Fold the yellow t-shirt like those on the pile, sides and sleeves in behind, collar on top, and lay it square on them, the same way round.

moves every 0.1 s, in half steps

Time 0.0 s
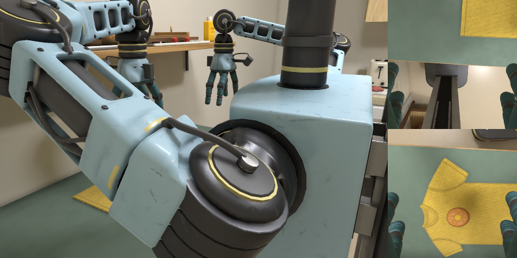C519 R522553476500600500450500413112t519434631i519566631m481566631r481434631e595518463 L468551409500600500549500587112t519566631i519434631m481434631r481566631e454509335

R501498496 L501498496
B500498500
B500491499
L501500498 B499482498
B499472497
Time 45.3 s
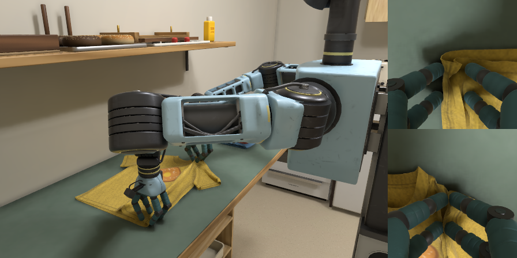C519 R505622510500600500585500447000t518489630i519504630m481498628r481483629e575545532 L469630429499600500415499553020t519521632i519484631m481482631r481522632e479540361

Lt500494500i500506500m500505500r500493500
Lt500493499i500506500m500505500r500493499
Lt500493499i500506500m500505500r500493499
Lt500493499i500506500m500505500r500493499
Li500506500m500505500
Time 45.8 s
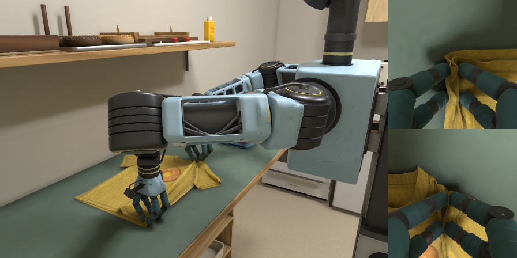C519 R505622510500600500585500447000t518489630i519504630m481498628r481483629e575545532 L469630429500600500415499553006t519514631i519491631m481488631r481515631e479540361

Lt500495500i500506500m500505500r500494500
Lt500495500i500506499m500505500r500495500
Lt500499500i500506499m500505500r500495500
Lm500506500r500494500
Li500504498m500507499r500493499
Lt500492497i500511494m500510495r500490495
Lt500481491i500526483m500525484r500474485
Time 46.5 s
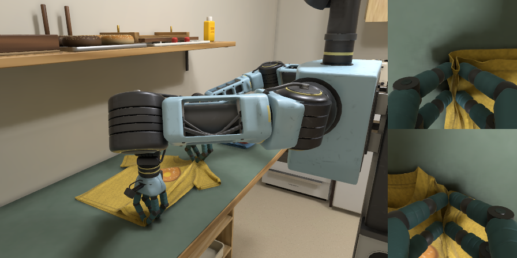C519 R505622510500600500585500447000t518489630i519504630m481498628r481483629e575545532 L469630429500600500415499553001t519512632i519495633m481494633r481511633e479540361

Lt500473485i500538471m500536472r500462473
Lt500471482i500541466m500539468r500459469
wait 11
R504494498 L505498497
R505490497 L507494495
R508484496502500501500 L508486494500500500500e501486498
R509480495 L508478494500500503500e502484491
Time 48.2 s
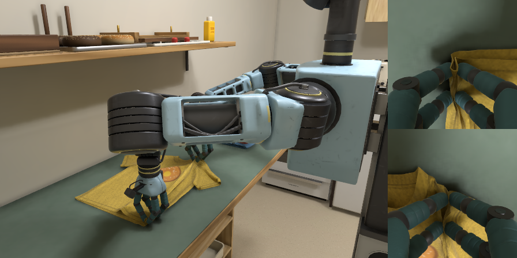C519 R506621510500600500585500447000t518489630i519504630m481498628r481483629e576544533 L470629429500600500415500553000t519511631i519496632m481495632r481510632e479539361

R509478495 L507468495
R511474493500500503500 L505462497
R512474494 L503456497502500501500
R513472493500500503500 L501450496502500501500
R513470493 L501442496
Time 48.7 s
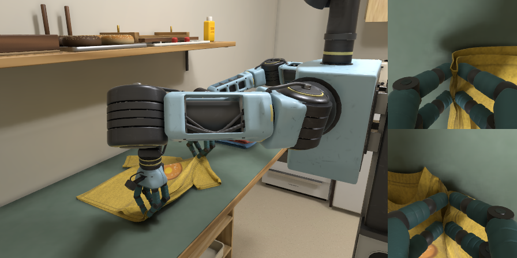C519 R507617509499600501585501447000t518489630i519504630m481498628r481483629e578542534 L470623428499600501415498553000t519511631i519496632m481495632r481510632e480536358

R515468491503500503500 L498434496500500503500
R515466491 L498428496500500503500
R516466490503500503500 L496420499502500504500
R516464490 L494414498
R518462491500500503500 L494410498e510468485
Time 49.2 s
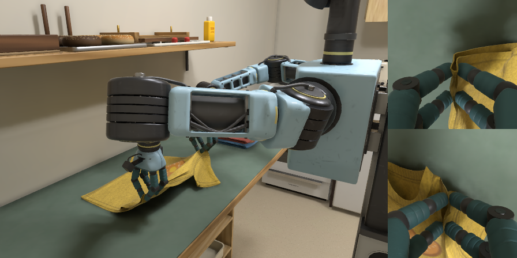C519 R510611507497600502585504447000t518489630i519504630m481498628r481483629e581539535 L470610427497600502415496553000t519511631i519496632m481495632r481510632e482532353

R518460491500500503500 L491406498500500503500e510466488
R518458491502500504500 L491404498502500504500e510468490
R518456491 L494404498e510470490
R519456490503500503500 L495404496502500504500
R520456488503500503500 L498408496
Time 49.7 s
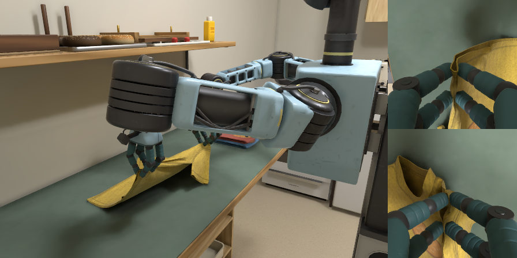C519 R513602505494600503585506447000t518489630i519504631m481498628r481483629e584536537 L468590427494600503415493553000t519511631i519496632m481495632r481510632e484526350

R520456488 L499414494502500504500
R520454488502500504500i500463469 L506424492
R520452488 L510432490502500504500
R520452488502500504500 L516440490
R520452488 L517446488502500504500
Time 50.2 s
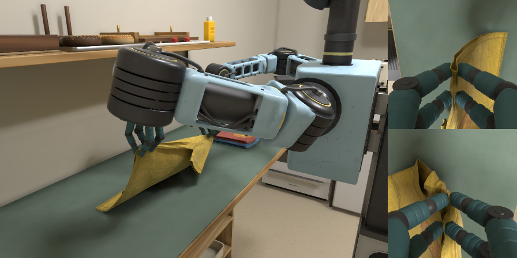C519 R516593503492600504585509447000t518489629i519504631m481498628r481483629e588532537 L468576426492600505415491553000t519511631i519496632m481495632r481510632e486522348

R520452488503500503500 L519450487502500504500
R520452488503500503500 L520450488
R520450488502500504500 L521450486503500503500
R523450488502500504500 L521450486503500503500
R523450488502500504500 L521450486502500504500e512484489
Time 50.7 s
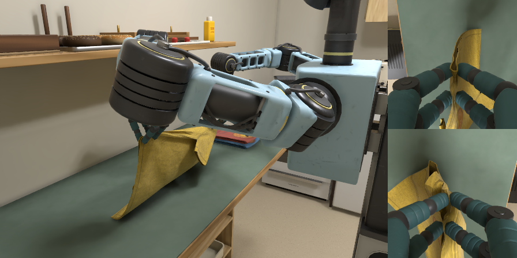C519 R519585501490599506584512448000t518489629i519504631m481498628r481483629e591529538 L471567424490599506416488552000t519511631i519496632m481495632r481510632e488520345

R523450488503500503500 L521450486502500504500e513482487
R520450488503500503500 L521450486502500504500
R520452488503500503500e513474497 L520450488502500504500
R520452488502500504500 L520452488502500504500
R521452486502500504500 L520452488502500504500
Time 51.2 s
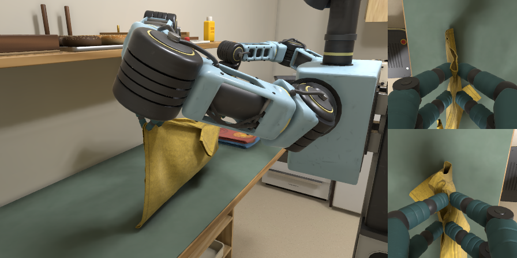C519 R523575499487599508584515448000t518489629i519504631m481497628r481483629e593525538 L475558422487599508416485552000t519511631i519496632m481495632r481510632e490517343

R520450488502500504500 L520450488
R522452489503500503500 L521452486502500504500
R520452488503500503500 L520452488
R520454488503500503500 L520454488502500504500
R520454488502500504500 L520454488503500503500
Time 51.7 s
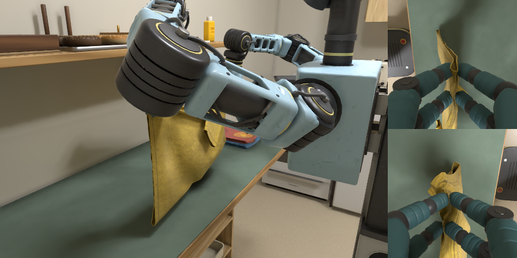C519 R526566497485598509584518448000t518489629i519504631m481497628r481483629e596521537 L478548419485598509416482552000t519511631i519496632m481495632r481510632e492515341

R520456488502500504500 L520454488503500503500
R520456491502500504500 L520456488503500503500
R519458490 L519456490502500504500
R518458491503500503500 L517458488
R518460491503500503500 L518460491502500504500
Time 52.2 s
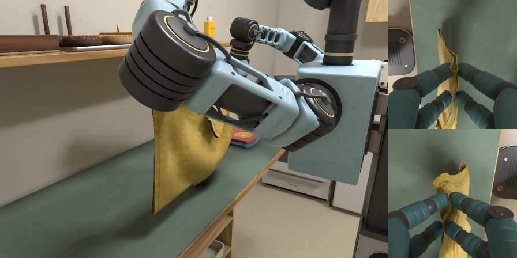C519 R530557494482598511583521449000t518489629i519504631m481497628r481483629e598518536 L482539417482598511417479552000t519511631i519496632m481495632r481510632e494514340

R516462490 L516460490
R516462490502500504500 L516462490
R516464490 L516464490500500503500
R515466491 L516466490e510484498
R515468491502500501500 L515466491502500504500
